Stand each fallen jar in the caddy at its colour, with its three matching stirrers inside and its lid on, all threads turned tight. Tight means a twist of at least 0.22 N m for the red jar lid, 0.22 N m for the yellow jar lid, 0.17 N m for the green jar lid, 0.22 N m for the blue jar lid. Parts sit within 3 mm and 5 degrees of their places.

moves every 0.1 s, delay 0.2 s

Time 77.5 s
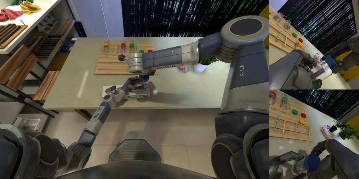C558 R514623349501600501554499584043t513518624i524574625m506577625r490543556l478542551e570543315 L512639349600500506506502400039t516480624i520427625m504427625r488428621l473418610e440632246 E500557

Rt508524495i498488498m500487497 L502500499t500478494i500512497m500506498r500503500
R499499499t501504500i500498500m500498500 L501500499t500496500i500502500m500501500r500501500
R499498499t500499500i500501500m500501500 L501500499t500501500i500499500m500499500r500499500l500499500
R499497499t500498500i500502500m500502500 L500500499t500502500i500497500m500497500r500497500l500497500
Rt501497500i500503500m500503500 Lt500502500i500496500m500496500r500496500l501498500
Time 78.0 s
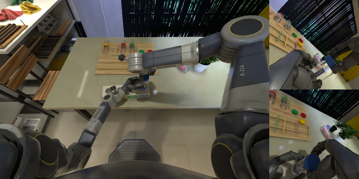C558 R514623349501600500554499584046t512516624i524576625m506578626r490543556l478542551e570543315 L511639349600501507507502400041t516483624i521426626m504426625r488427621l472418610e440632245 E500557

R500497499t501493500i500506500m500505500r500499501l500499501 L499499499t499505500i500494500m500494500r500493500l501496500
R501489499500499500500t501492500i500509500m500509500r500500503 L490497498t499514500i500487500m500487500r500486500l500491498
R503469498500497500500t501495500i500506500m500505500r500499504l500499504e507481493 L470493497i500488500
R509460494500490500500t501499500m500501499r500499503l501499503e521472485 L459486496503503503500t500508500
R521472487500474500500t501501500r500497504l501499506e546476474 L464476497509510510500
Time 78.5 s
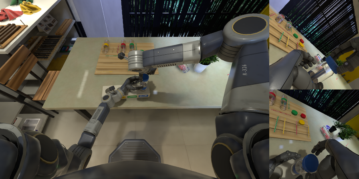C558 R514616349500600500553499585063t514508624i524585625m506586626r490542559l477541552e572538313 L505638348600501508508502400066t515494624i521414626m504414626r488413622l473408608e441632242 E500557

R531488481499462500500r500498504e570499465 L475469499514515515500r499499500l500501501
R535496480499458501500e581526456 L484467500516517517500t500499500l500502501
R534498481500459501500r500500502l501500502e575538448 L489468500515517516500
R531497482500462500500r500500502e560526443 L490471500514515515500
R528497483500465500500r500500502e542510444 L490473499513514514500
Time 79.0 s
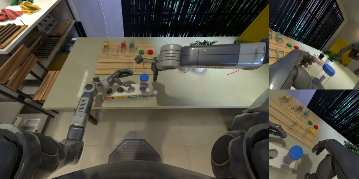C558 R529608341500600500491500600061t515509624i524585625m506585625r490540564l478539558e607541293 L491623347595527486479523405070t515496624i521411626m504411625r487411621l473409608e427629254 E500557

R525497484500467500500l500500501 L490475499513513513500
R524498486500469500500 L491477499512512512500
R524498487500471500500 L493479499511512511500e479479526
R525498487500470500500e514534469 L493482497511512511500
R526498486500468500500e509554477 L493487494512513513500
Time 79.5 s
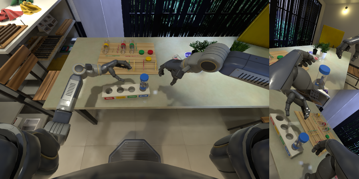C558 R544607333500600500435500576061t515509624i524585625m506585625r490540566l479539560e624547267 L486612347580555474450534420070t515496624i521411626m504411625r487411621l473409609e413618269 E500557

R527498484499466500500e503551486 L494489491512513514500
R528498483499464500500e499533494 L494492489514515515500
R527498483500464500500e498516500 L493494487515517516500
R524498485500469499500e498505505 L493495485516517517500
R518499488499476499500e498501508 L493495484516517517500
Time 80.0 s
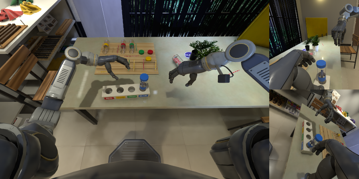C558 R559606325499600501403498523061t515509624i524585625m506585625r490540566l479539560e626568258 L481607342552580472422533447070t515496624i521411626m504411625r487411621l473409609e405606279 E500557

R510499492499486499500 L492495484516517517500
R503500497499495499500 L493496484516517517500
L494497485515516516500
L494497487514515515500
L495498488511512512500
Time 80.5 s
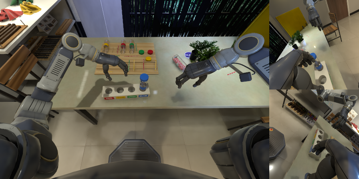C558 R564605322499600500400499500061t515509624i524585625m506585625r490540566l479539560e625568259 L476606335516598489402514483070t515496624i521411626m504411625r487411621l473409609e401596285 E500557

L496498490508509509500
L497498495505505505500
L499499498
hold
hold
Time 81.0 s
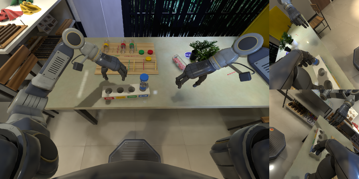C558 R564605322499600500400499500061t515509624i524585625m506585625r490540566l479539560e625568260 L474605332500600501400500499070t515496624i521411626m504411625r487411621l473409609e399591288 E500557

B502500500
B506500500
B513501500
B521501500
B528502500
B534502501
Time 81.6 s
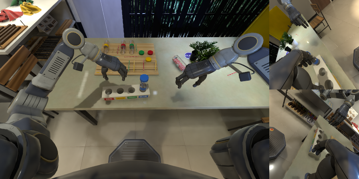C557 R564605323499600500400499500061t515509624i524585625m506585625r490540566l479539560e625568263 L474605332501600501400501498070t515496624i521411626m504411625r487411621l473409609e399592290 E500557

B540503501
B545503501
B549503500
B552503500
B555503501
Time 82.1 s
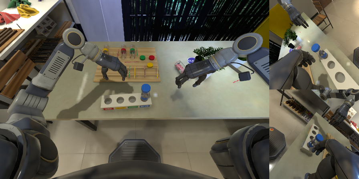C557 R564605323499600500400499500061t515509624i524585625m506585625r490540566l479539560e625568260 L474605332501600500400501498070t515496624i521411626m504411625r487411621l473409609e399591288 E500557

B557504501
B558504501
B558504501
R499499498 B557503501
B555503501
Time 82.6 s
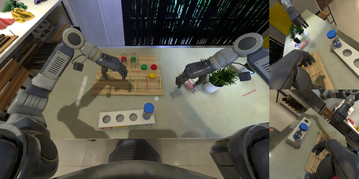C558 R564606323499600500400499500061t515509624i524585625m506585625r490540566l479539560e625568260 L474605332501600500400501498070t515496624i521411626m504411625r487411621l473409609e399591288 E500557

B552503501
B549503500
B545503500
B540503501
B535502501
